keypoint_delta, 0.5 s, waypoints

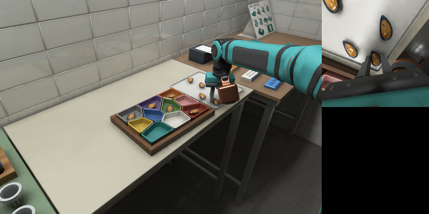R 240 520 812, 0 100 0, 100 0 -8, 28. Camera 539, 0 57 82, 100 0 0

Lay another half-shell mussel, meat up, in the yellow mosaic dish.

R499484500507500500497500500
